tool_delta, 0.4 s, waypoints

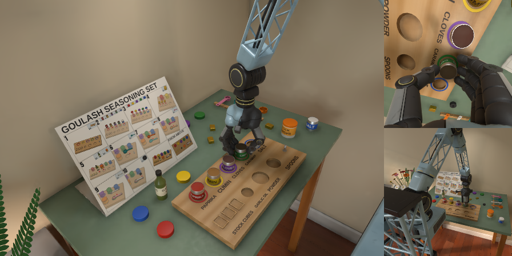R 146 622 756, 0 100 0, -92 -1 40, 38, tips 0 -31 176, 30 28 178, 0 31 178, -30 28 178. Camera 686, -3 58 82, 100 5 0

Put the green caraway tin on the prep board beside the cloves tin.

R500500503500500500505t500497500i500503500m500503500r500503500
